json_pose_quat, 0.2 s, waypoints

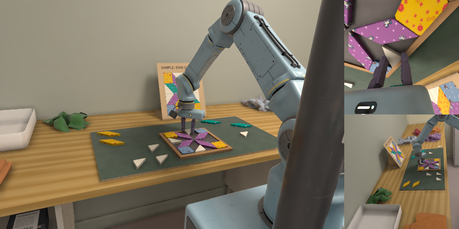R 619 7 34, 0 1 -100, 70 71 0, 29. Base. Camera -214 424 405, 87 -37 -32, -38 -92 4
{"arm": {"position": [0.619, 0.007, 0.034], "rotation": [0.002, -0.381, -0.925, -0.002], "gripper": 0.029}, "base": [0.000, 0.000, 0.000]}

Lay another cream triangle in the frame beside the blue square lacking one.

{"arm": {"position": [0.619, 0.007, 0.032], "gripper": 0.033}}
